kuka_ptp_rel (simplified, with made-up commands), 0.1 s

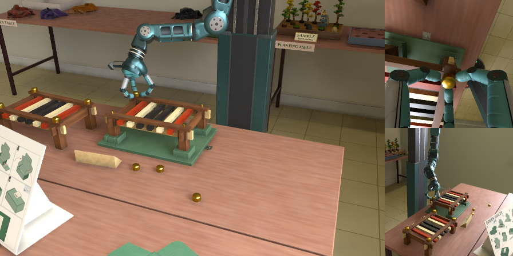R joints 64 7 81 31 -63 126, 292 -327 863, -1 0 -100, -95 31 1, 33, tips 0 -26 136, 21 12 136, -21 12 136. Torso joints 835. Base. Camera 1512 387 1466, -82 -32 -47, -36 93 0

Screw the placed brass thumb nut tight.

PTP_REL {A1 1.05, A2 2.42, A3 -3.37, A4 2.53, A5 -6.89, A6 -10.68}
GRIP(36.4)
